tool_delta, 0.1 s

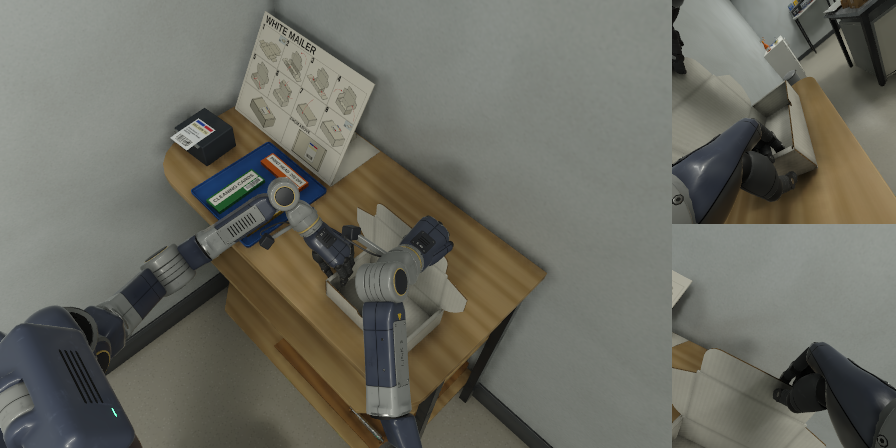R 169 918 640, 15 88 45, 67 -43 61, 0, tips 15 39 125, 17 55 127, 6 43 75, -10 40 66, -22 39 59. L 1 1124 681, 17 98 -10, -78 19 60, 11, tips 15 -28 124, 15 -65 126, 6 -42 73, -10 -40 66, -21 -39 60. Base. Camera 2019, 0 80 60, 100 0 0

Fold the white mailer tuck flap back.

R499501503500500500501t503525487i505472486m500500497r500500497l501501498 L500503516498503500501t500500500i500500500m500498511r500500499l500500500 B500500500
